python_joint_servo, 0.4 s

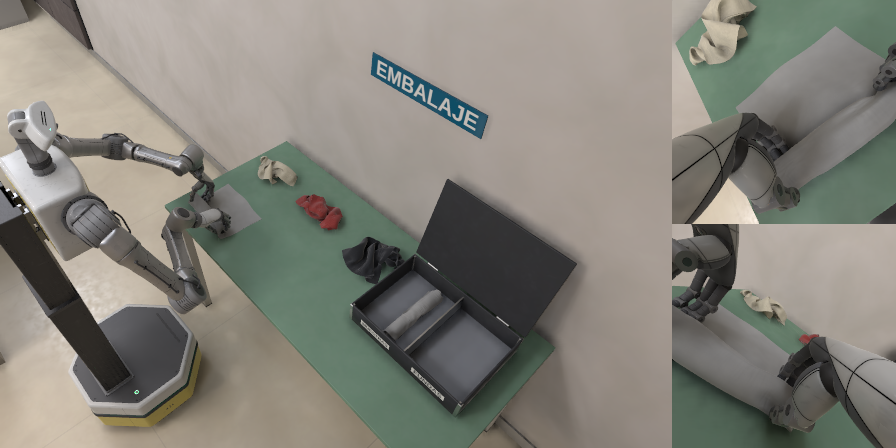R joints 18 30 -64 114 -22 -81 80, 530 -105 29, 27 -2 -96, 96 -9 27, 32, tips 14 24 135, 25 71 136, 6 73 136, -11 63 131. L joints 45 31 -59 100 51 -93 63, 549 87 36, -55 5 -83, -83 7 56, 50, tips 13 -18 134, 25 -84 136, 7 -84 135, -12 -84 131. Torso joints 792. Base. Camera -89 -1423 1603, 47 47 -75, 73 -69 2
right.servo_j([0.320, 0.530, -1.116, 1.987, -0.391, -1.413, 1.393])
right.gripper.move(0.032)
right.move_thumb(0.014, 0.024, 0.135)
right.move_index(0.025, 0.071, 0.136)
right.move_middle(0.006, 0.073, 0.136)
right.move_ring(-0.011, 0.063, 0.131)
left.servo_j([0.784, 0.534, -1.035, 1.753, 0.888, -1.620, 1.099])
left.gripper.move(0.050)
left.move_thumb(0.013, -0.018, 0.134)
left.move_index(0.025, -0.084, 0.136)
left.move_middle(0.007, -0.084, 0.135)
left.move_ring(-0.012, -0.084, 0.131)
torso.move(0.792)
base.move(0.000, 0.000, 0.000)

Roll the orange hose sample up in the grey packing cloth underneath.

right.servo_j([0.380, 0.525, -1.059, 2.015, -0.146, -1.494, 1.316])
right.gripper.move(0.017)
right.move_thumb(0.017, 0.051, 0.128)
right.move_index(0.023, 0.055, 0.131)
right.move_middle(0.006, 0.064, 0.133)
right.move_ring(-0.011, 0.064, 0.131)
left.servo_j([0.740, 0.564, -1.062, 1.846, 0.729, -1.563, 1.151])
left.gripper.move(0.055)
left.move_thumb(0.012, -0.015, 0.134)
left.move_index(0.025, -0.086, 0.136)
left.move_middle(0.007, -0.086, 0.135)
left.move_ring(-0.012, -0.087, 0.131)
